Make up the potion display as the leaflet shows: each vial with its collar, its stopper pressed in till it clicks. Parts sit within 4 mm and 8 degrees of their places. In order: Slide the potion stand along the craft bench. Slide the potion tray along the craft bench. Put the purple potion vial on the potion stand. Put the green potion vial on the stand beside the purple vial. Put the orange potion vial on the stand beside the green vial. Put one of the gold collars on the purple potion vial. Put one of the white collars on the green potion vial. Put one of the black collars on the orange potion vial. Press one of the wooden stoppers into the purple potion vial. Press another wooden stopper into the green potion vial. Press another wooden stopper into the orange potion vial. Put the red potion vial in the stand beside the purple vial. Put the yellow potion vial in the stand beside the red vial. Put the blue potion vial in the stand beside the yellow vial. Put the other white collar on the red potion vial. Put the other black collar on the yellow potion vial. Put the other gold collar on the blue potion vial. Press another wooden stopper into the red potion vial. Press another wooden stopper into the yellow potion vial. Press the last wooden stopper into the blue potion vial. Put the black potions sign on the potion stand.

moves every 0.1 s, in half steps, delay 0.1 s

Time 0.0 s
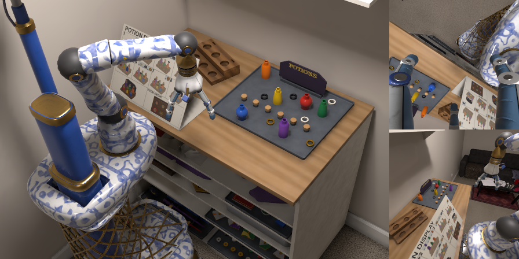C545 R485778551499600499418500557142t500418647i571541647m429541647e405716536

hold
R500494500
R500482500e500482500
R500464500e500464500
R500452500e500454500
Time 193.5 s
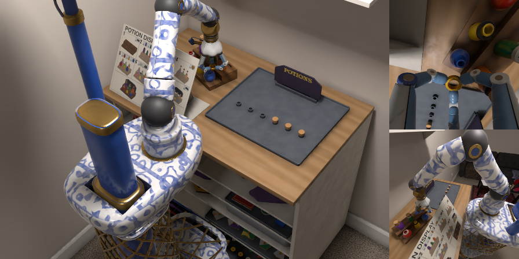C545 R502830664500600499583501555026t500478631i518510631m482510631e471716606

R488514521501504498500e492514514
Re498504503
hold
hold
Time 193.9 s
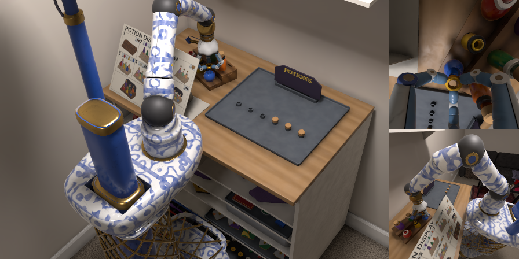C545 R499833668500600499585500553026t500478631i518510631m482510631e468720610

R500500500502500501500i496496498
R500504500
R500508497
R498510499
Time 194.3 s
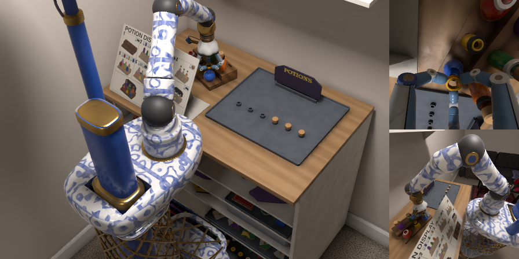C545 R499833668500600500585500553026t500478631i518509631m482510631e469720610

R498510499
R500510500
R500510500502500501500
R500510500
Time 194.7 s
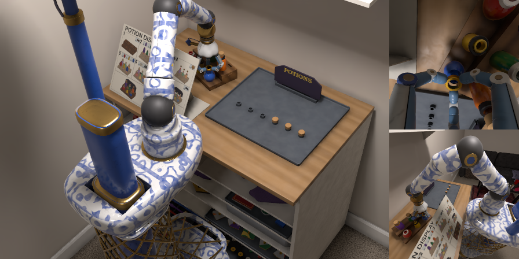C545 R499835668500600500585500553026t500478631i518509631m482510631e469721611

R500510500
R500510500
R500510500
R500510500
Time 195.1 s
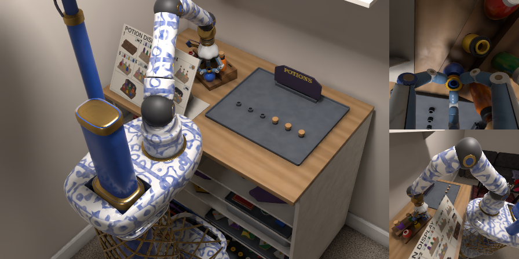C545 R499838668500600501585500553026t500478631i518509631m482510631e469722612

R500510500
R500510500
R501510498
Ri495498497m504495497
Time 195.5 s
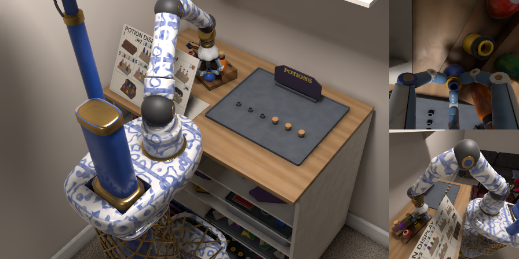C545 R499840668500600501585500553026t500478631i518509631m482510631e470723613

R500500500
hold
hold
hold
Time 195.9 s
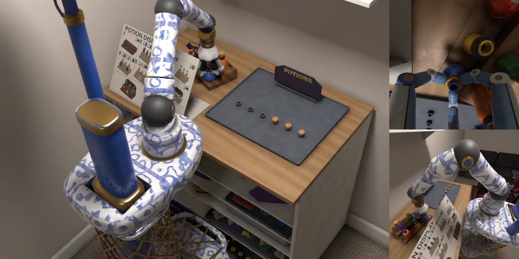C545 R499840668500600501585500553026t500478631i518509631m481509631e470723613

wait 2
R500498500t500503499i496498498m504498498
Rt500501499i499499499m502499499
R501496498t500499500i501500500m499500500
Rt500499500i501501500m499500500
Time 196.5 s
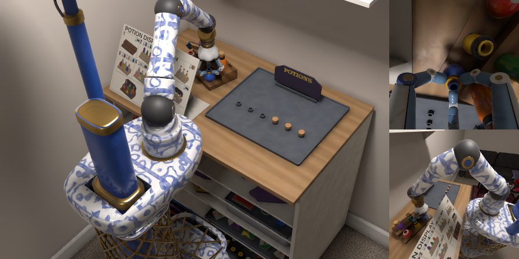C545 R499840668499600501585500553027t500477632i518509631m481509631e470723613

R500496500t500498500i501501500m498501500
R500494500t500498500i502501500
R500484500
R502474494
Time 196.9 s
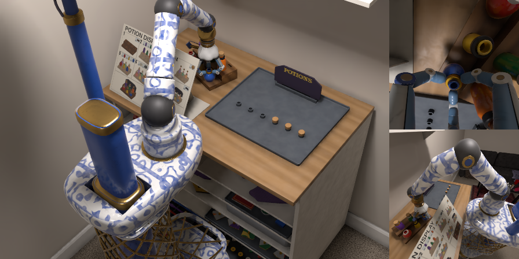C545 R499839668500600501585500553031t500475632i520511631m479510631e470723612

R518468468500496500500i501501500m499501500
R534472438498492499500i501502501m499502501
R548482416498490499500t500500501i501502501m499502501
R555492406500488500500i501501501m499502501
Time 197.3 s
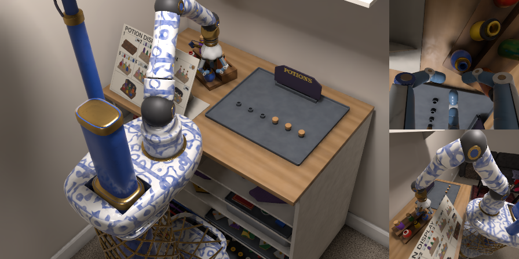C545 R504833659500600501583500556034t500474632i521512632m478511632e471717607

R557498403500488500500
R558498401498488499500
R560500405498488499500
R565500409497488500500
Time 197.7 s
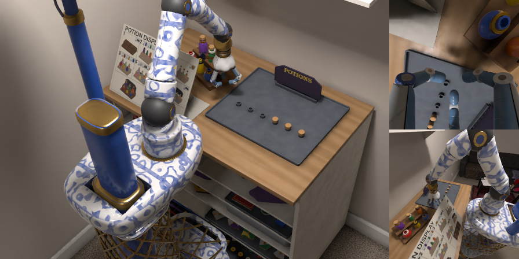C545 R516832638500600501577499563035t500474633i522512632m478513632e478710596

R573500415497490500500
R580500419498490499500
R585500426498488499500
R592500430498488499500
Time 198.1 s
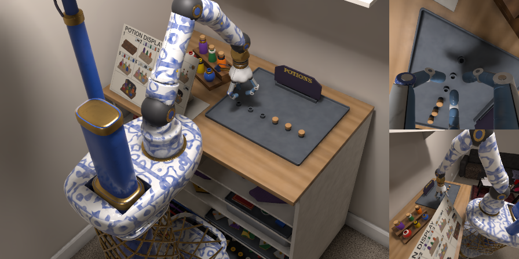C545 R532832620500600501572499570035t500475633i522512632m478513632e487708588

R593504436498488499500
R593510439498488499500
R590522439498490499500
R584536444498490499500
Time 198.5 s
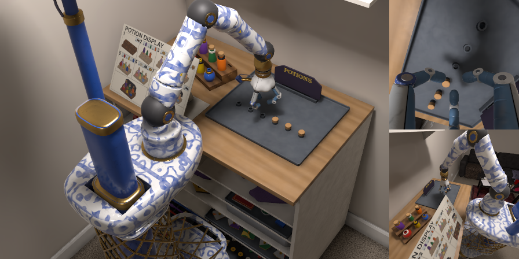C545 R551834607499600500565500576035t500475633i522512632m478513632e498711583

R560546461
R534546480500496497500
R513530492
hold
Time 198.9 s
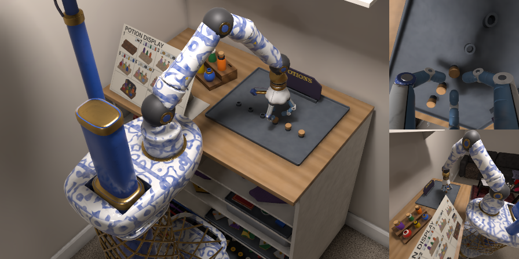C545 R562843599500600500561501579035t500475633i522512632m478513632e510719581

hold
hold
R497514505
R491528509
